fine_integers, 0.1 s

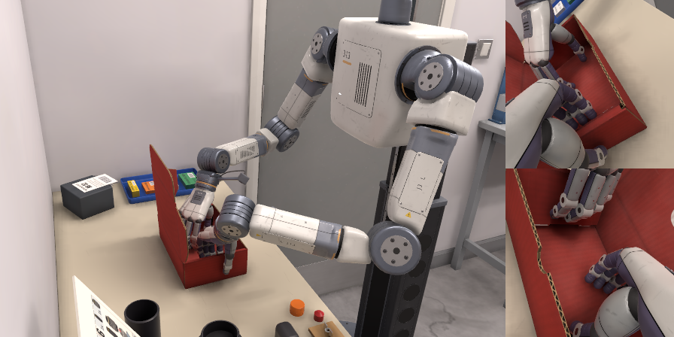R 483 -121 17, 1 0 -100, 70 72 0, 53, tips 15 13 124, 21 81 125, 4 81 125, -13 81 122, -28 83 109. L 468 30 39, 1 -1 -100, -8 100 -1, 36, tips 15 -21 124, 21 -73 126, 4 -72 126, -12 -73 122, -28 -74 109. Base. Camera 754 904 710, -34 -84 -41, -93 36 4
48286,-12078,1724,11819,29052,17,5292,1465,1312,12428,2076,8098,12532,391,8110,12509,-1293,8139,12195,-2753,8321,10910,46791,3008,3937,-1249,31329,-170,3610,1499,-2137,12423,2070,-7252,12573,399,-7241,12565,-1217,-7260,12198,-2788,-7446,10894,0,0,0

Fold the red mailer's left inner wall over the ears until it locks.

48036,-12362,327,11821,29117,-144,5308,1414,1271,12486,2105,8032,12581,353,8077,12560,-1288,8120,12193,-2768,8335,10909,46968,3045,3620,-1257,31350,-36,3518,1509,-2034,12434,2070,-7161,12567,398,-7086,12564,-1220,-7255,12200,-2782,-7433,10893,2,6,0
